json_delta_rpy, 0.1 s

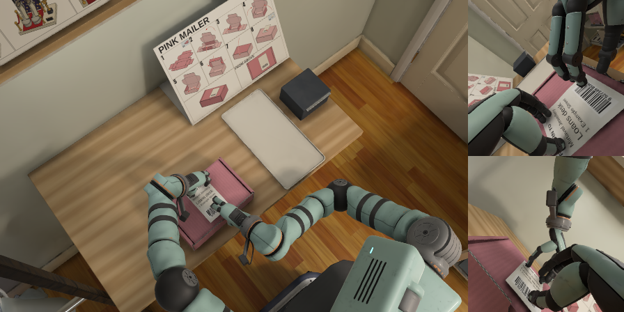R 500 78 970, 53 5 -85, 84 14 53, 25, tips 13 20 105, 18 57 105, 3 57 105. L 592 81 945, 0 0 -100, -9 100 0, 36, tips 13 -16 105, 17 -64 105, 3 -63 105. Base. Camera 217 257 2222, 28 -23 -93, -64 -77 0

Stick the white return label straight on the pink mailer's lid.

{"right": {"position": {"x": 5.2, "y": 0.3, "z": -0.8}, "rotation": {"roll": -0.8, "pitch": 5.4, "yaw": 0.4}}, "left": {"grip": 0.45}}
